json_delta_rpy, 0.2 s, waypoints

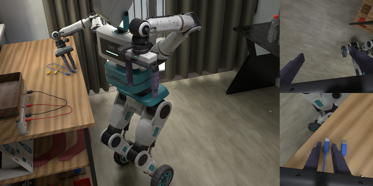R 104 -524 25, -3 50 -87, 100 4 0, 29. L 368 451 361, 0 0 -100, 0 -100 0, 128. Base. Camera 1106 1209 991, -59 -62 -52, -71 71 -4

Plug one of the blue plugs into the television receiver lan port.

{"right": {"position": {"x": -0.6, "y": 0.6, "z": -5.8}, "rotation": {"roll": -0.2, "pitch": 0.0, "yaw": -0.1}, "grip": 0.22}, "left": {"position": {"x": 0.0, "y": 0.0, "z": -0.1}}}
